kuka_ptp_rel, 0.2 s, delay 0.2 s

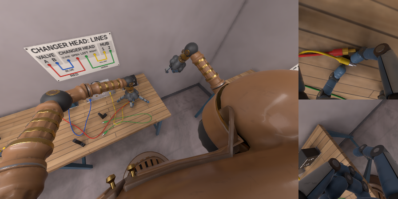R joints 83 56 -71 114 56 -90 -163, 670 -522 236, 47 4 -88, -88 3 -47, 0, tips 0 28 137, 30 0 179, 0 -23 92, -29 0 179. L joints 5 76 -107 76 80 -70 -132, 655 -130 1, 0 0 -100, 89 -46 0, 24, tips 0 21 163, 146 0 157, 0 -22 163, -146 0 158. Torso joints 394. Base. Camera 103 -36 808, 52 -25 -81, -44 -90 0

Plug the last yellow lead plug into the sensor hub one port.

L: GRIP(12.9)
L: SET_thumb({thumb_x 0.0, thumb_y -1.9, thumb_z 0.0})
L: SET_middle({middle_x 0.0, middle_y 2.4, middle_z 0.0})
